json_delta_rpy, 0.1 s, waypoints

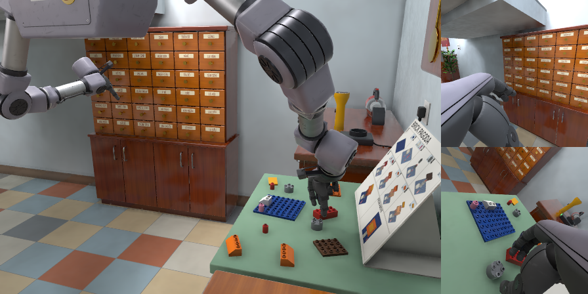R 266 -497 72, 11 -9 -99, 87 50 5, 42, tips 15 18 124, 23 75 125, 5 75 125, -11 40 66, -27 38 59. L 511 436 294, 66 -9 -75, -46 -83 -30, 96, tips 15 12 123, 26 -105 124, 5 -106 125, -16 -106 122, -40 -102 103. Base. Camera -622 -661 496, 85 44 -29, 46 -89 -1

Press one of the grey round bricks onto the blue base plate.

{"right": {"position": {"x": 0.9, "y": -0.3, "z": 0.6}, "rotation": {"roll": 0.0, "pitch": 0.1, "yaw": 0.0}, "grip": 0.43, "thumb": {"thumb_x": 0.2, "thumb_y": 0.4, "thumb_z": 0.0}, "index": {"index_x": 0.2, "index_y": 0.2, "index_z": 0.0}, "middle": {"middle_x": 0.0, "middle_y": 0.1, "middle_z": 0.0}, "ring": {"ring_x": -0.4, "ring_y": 0.0, "ring_z": -1.4}, "little": {"little_x": -0.3, "little_y": 0.1, "little_z": -0.3}}, "left": {"position": {"x": -0.2, "y": 0.2, "z": -0.3}}, "base": {"forward": -0.5, "left": 0.1, "turn_left": 0.0}}
